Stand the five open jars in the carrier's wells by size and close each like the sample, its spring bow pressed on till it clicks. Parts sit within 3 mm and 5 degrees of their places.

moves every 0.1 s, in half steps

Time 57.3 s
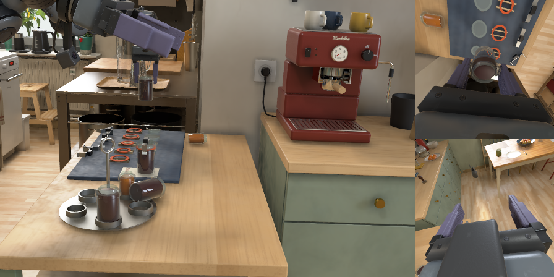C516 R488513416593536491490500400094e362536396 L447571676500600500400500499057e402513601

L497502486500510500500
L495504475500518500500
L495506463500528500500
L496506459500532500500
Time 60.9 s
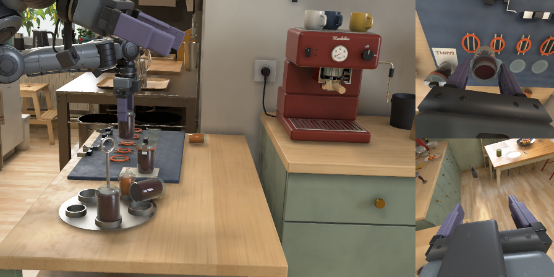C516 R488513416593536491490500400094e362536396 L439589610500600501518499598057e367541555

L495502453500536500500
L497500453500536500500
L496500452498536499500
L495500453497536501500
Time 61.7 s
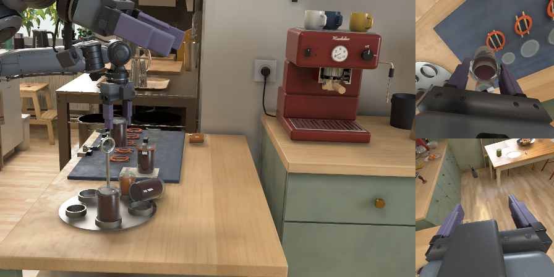C516 R488513416593536491490500400094e362536396 L437590589500600500568500574057e358541545

L496502452500536500500
L493502452500538500500
L495500453498536499500
L495502453498536499500
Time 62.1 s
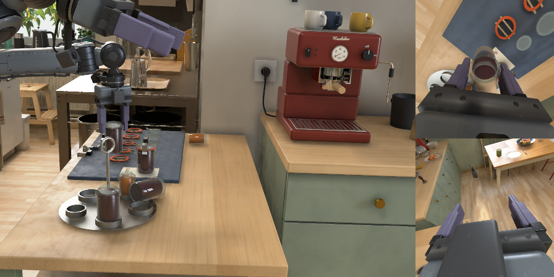C516 R488513416593536491490500400094e362536396 L435591579500600500586500551057e353541542

L495502453500536500500
L495504453500536500500
L495504453500536500500
L496504452500536500500
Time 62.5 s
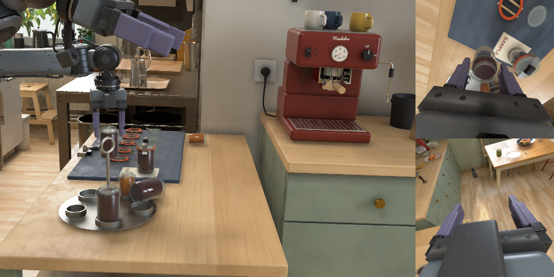C516 R488513416593536491490500400094e362536396 L434592568500600500597500526057e348540541

L496504452500538500500
L495504453499536502500
L495504453499536502500
L495506453498536499500
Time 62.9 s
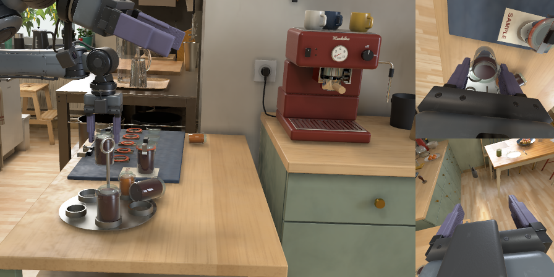C516 R488513416593536491490500400094e362536396 L433593557500600500600500497057e345539541

L493506452498536499500
L493506452500536500500
L496506452500536500500
L496506455500536500500
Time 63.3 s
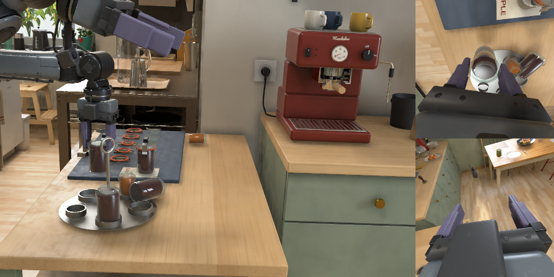C516 R488513416593536491490500400094e362536396 L431595547500600500595500469057e343539544

L495506453500536500500
L495508453500538500500
L495510453499536502500
L495512456499532502500
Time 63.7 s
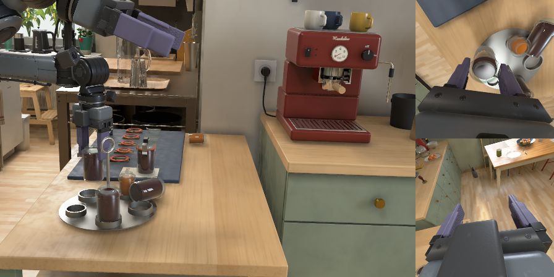C516 R488513416593536491490500400094e362536396 L430597536500600500583500444057e343539547

L497516465498528499500
L498518477498518499500
L499516487500510500500
L500510493
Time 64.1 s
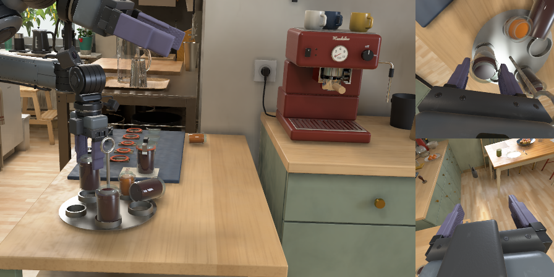C516 R488513416593536491490500400094e362536396 L429601531500600500573500432057e345540551

hold
hold
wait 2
L501502503
L501508506
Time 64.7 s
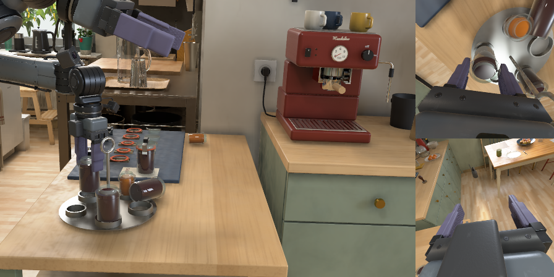C516 R488513416593536491490500400094e362536396 L429602531500600500573500432057e345540551

L501510506
L501510503
L500510500
L500508500
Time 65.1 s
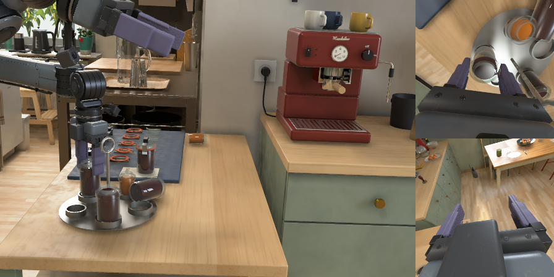C516 R488513416593536491490500400094e362536396 L429604531500600500573500432057e346540553

L500508500
L500510500
L500510500
L500506500
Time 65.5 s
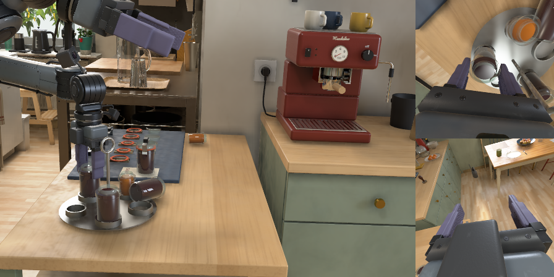C516 R488513416593536491490500400094e362536396 L429607531500600500573500432057e346540555

L502502501
hold
hold
L500502500500500500512
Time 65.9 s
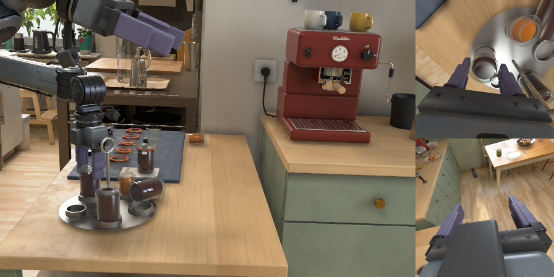C516 R488513416593536491490500400094e362536396 L429607531500600500573500432057e347540556

hold
hold
hold
hold
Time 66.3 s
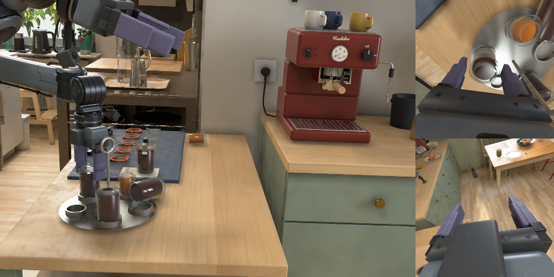C516 R488513416593536491490500400094e362536396 L429607531500600500573500432069e347540556

hold
L502488501
L503474502
L512462510499500502500
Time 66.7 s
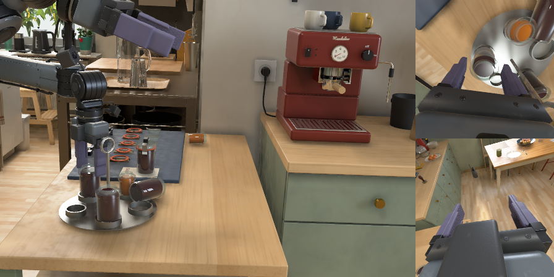C516 R488513416593536491490500400094e362536396 L430603532500600500573500432069e346540553

L527456525498500503495
L549464539495498504500
L568480546494498506500
L583498542493498507500
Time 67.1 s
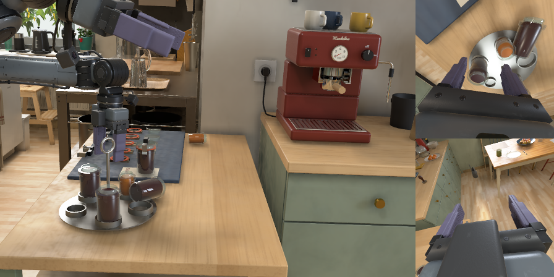C516 R488513416593536491490500400094e362536396 L442597540496600495574500433069e355540539

L594510532493498507500
L597520516494498506500
L596526503494498506500
L584528492495498504500
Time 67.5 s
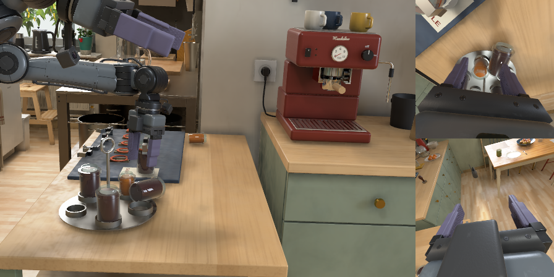C516 R488513416593536491490500400094e362536396 L463602543490599489575500434064e379540541

L572526485496498502500
L545524486496498502500
L523520491
L508512495
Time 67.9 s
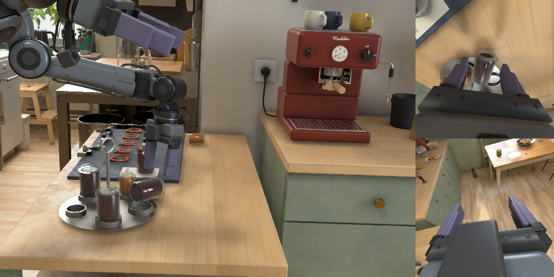C516 R488513416593536491490500400094e362536396 L472607540488598487576500435064e392537545

hold
hold
hold
L497510498500500500512
L496524495
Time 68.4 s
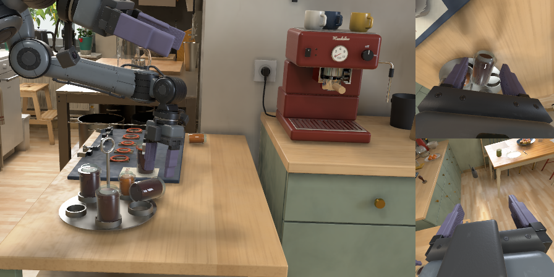C516 R488513416593536491490500400094e362536396 L472608540489599487576500435064e392537546

L494542494500502500500
L495552492501504498500
L495546492e501500510
L496530495
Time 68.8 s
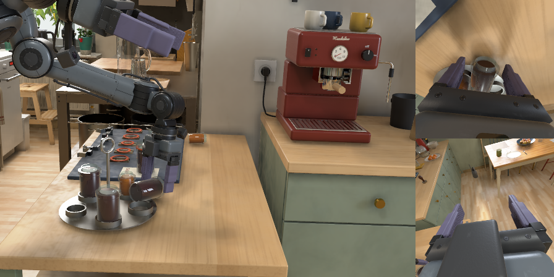C516 R488513416593536491490500400094e362536396 L471618539489599488575500433076e393536549

L498514496
hold
hold
L500500500500500500460
L498500499500500500460
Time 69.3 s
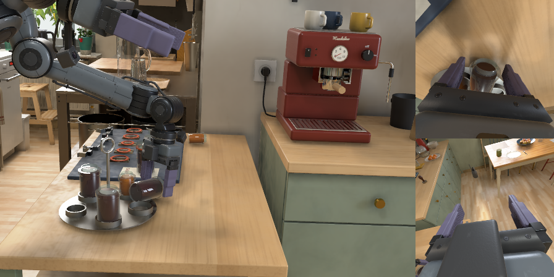C516 R488513416593536491490500400094e362536396 L471620538489599488575500433076e393536549

L500500500500500500460
hold
hold
L500500500500500500460
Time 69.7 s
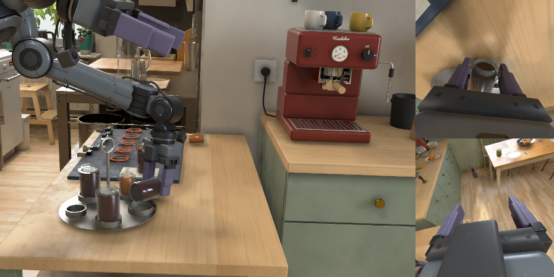C516 R488513416593536491490500400094e362536396 L471620538489599488575500433057e393536549

L500500500500500500460
L500500500500500500490
L500500500500500500490
L500500500500500500490
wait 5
L500488500
L500472500
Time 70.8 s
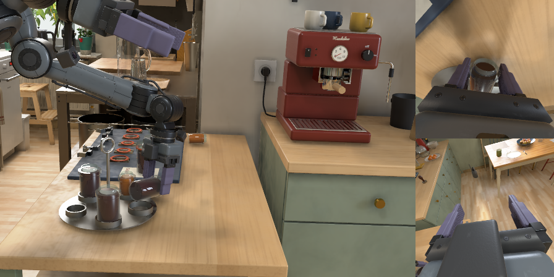C516 R488513416593536491490500400094e362536396 L470618538490599488574500433056e392537549

L500446500
L503424499
L503416502502500501500
L505420508504500498500
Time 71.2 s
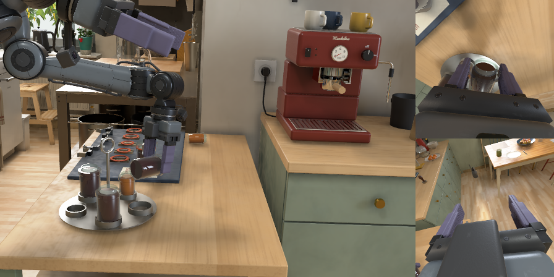C516 R488513416593536491490500400094e362536396 L471602538490599489575500433056e389537544

L517430525510502492500
L530442541517504485500
L539454554523506479500
L540464560525506476500
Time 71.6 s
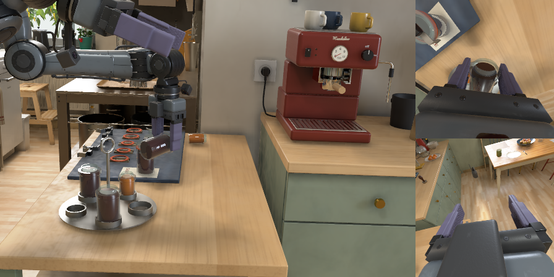C516 R488513416593536491491500400094e362536396 L478590548503600503572500431056e388538548

L538470563525506476500
L535472563524508475500
L531474566524508475500
L528476566524506475500
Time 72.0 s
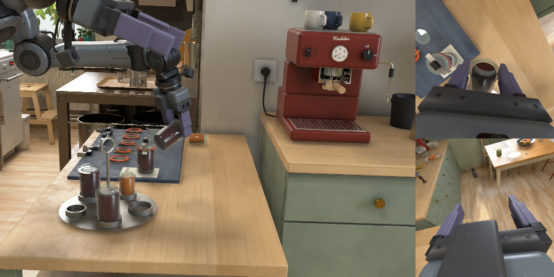C516 R488513416593536491491500400094e362536396 L485584562523595522568500427056e387536568

L526478567524506475500
L521478566523508472500
L516478568523508472500
L513480568522508474500e497430610
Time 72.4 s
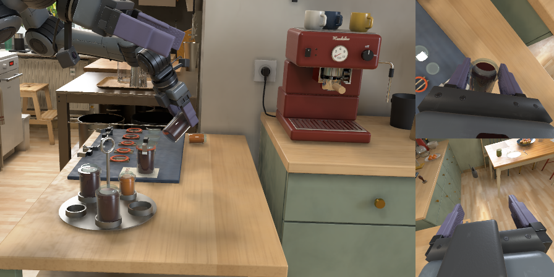C516 R488513416593536491491500400094e362536396 L489580577543582536564500423056e386526594

L510482566522508474500e504420600
L502484566523506472500e512412591
L498486568521506471500
L494490568520508473500
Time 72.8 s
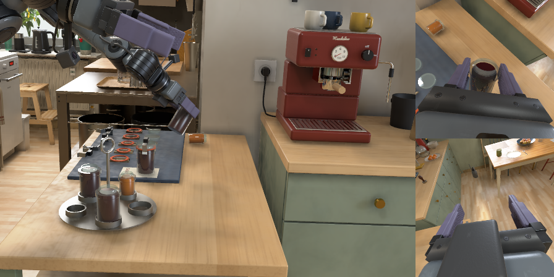C516 R488513416593536491490500400094e362536396 L490577592562564546560499420056e389507614

L488494566520506473500
L483498563521506471500
L480502561521506471500
L478506560521506471500
